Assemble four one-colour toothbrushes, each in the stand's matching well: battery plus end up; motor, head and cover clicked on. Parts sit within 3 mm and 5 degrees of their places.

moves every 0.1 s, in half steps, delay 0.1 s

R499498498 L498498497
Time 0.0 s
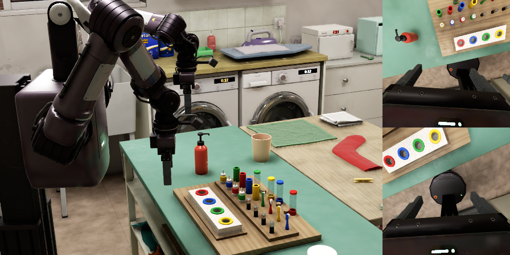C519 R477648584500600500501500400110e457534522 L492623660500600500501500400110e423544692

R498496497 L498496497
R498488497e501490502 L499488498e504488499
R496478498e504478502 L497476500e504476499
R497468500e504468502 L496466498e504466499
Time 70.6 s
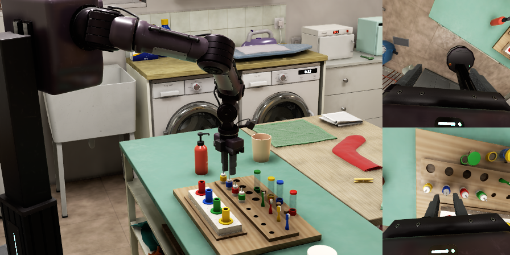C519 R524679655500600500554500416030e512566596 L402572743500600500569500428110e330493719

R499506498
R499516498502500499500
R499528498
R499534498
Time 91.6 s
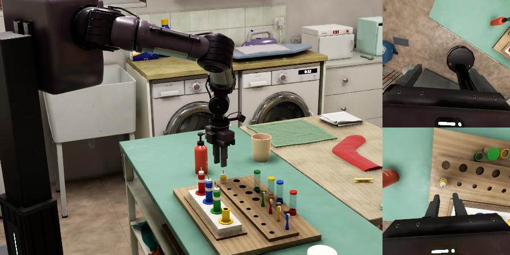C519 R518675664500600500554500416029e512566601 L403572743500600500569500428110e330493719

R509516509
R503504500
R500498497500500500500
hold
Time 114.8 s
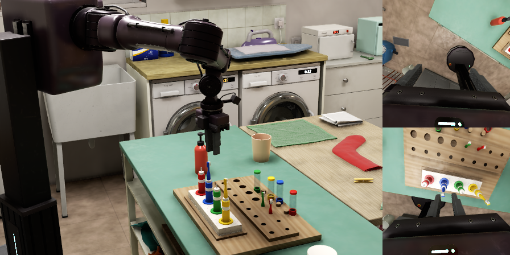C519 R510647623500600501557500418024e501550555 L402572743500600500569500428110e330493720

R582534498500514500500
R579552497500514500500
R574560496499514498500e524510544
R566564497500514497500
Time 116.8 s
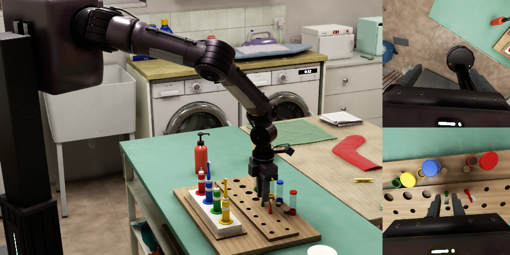C519 R549689622500600500532500405024e510567583 L403572743500600500569500428110e330493719

hold
hold
R497498500500500500476
R497498500
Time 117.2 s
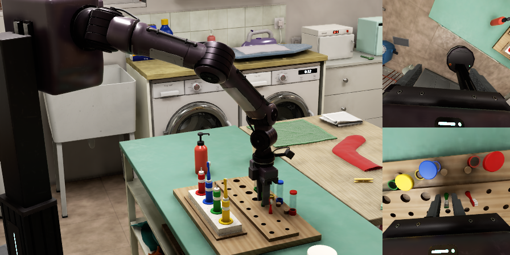C519 R549691622500600500532500405024e510569585 L403572743500600500569500428110e330493719

hold
hold
hold
hold
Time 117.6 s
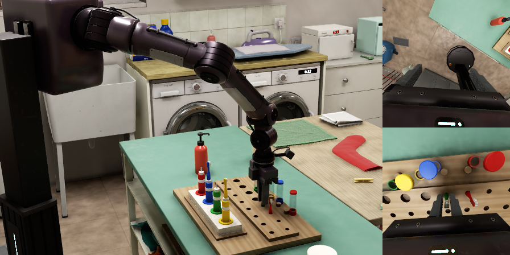C519 R549691622500600500532500405009e510569585 L403572743500600500569500428110e330493719

hold
hold
R497494500
R497474500
R494450499
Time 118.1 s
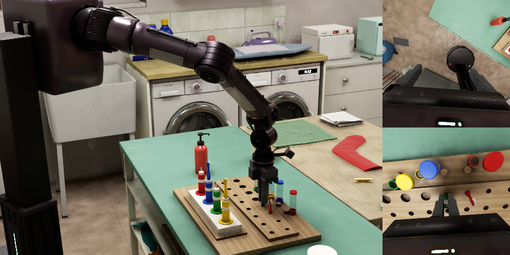C519 R549690622500600500532500405008e510569585 L403572743500600500569500428110e330493719

R483430493
R465422486
R441428476
R421436468
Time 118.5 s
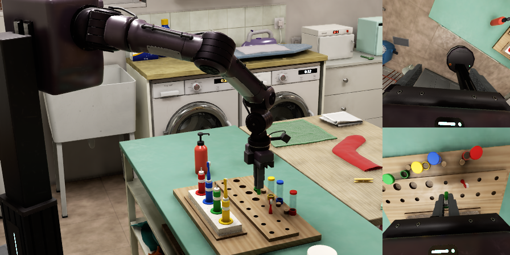C519 R546677621500600500532500405008e510561574 L403572743500600500569500428110e330493719

R411440465
R410444466
R408450465
R413456468
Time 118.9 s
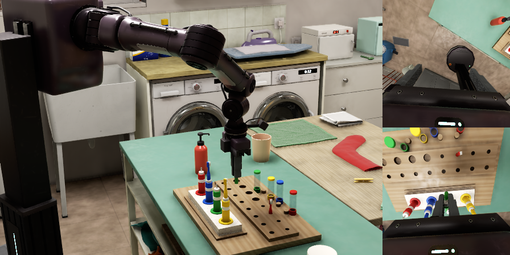C519 R525662612500600500532500405008e502554556 L403572743500600500569500428110e330493719

R433474474
R454494481
R477500492
R492500499
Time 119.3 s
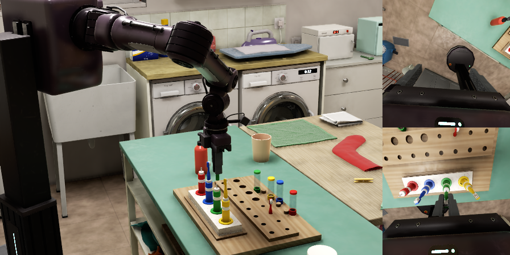C519 R512658607500600500532500405008e495550546 L402572743500600500569500428110e330493720

hold
hold
R499506498
R498512497
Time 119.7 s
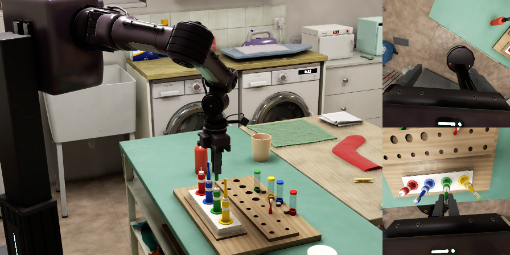C519 R512658607500600500532500405008e495550546 L403572743500600500569500428110e330493720

R497514500
R498514501
R498510501
hold
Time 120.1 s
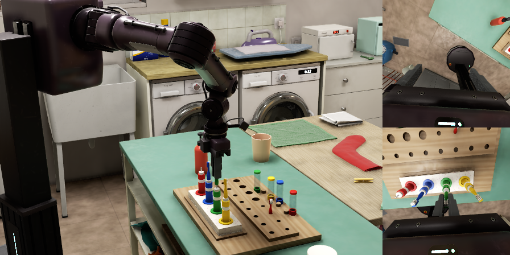C519 R512661607500600500532500405008e496551547 L403572743500600500569500428110e330493719

hold
R498506497
R498514497
R498520497
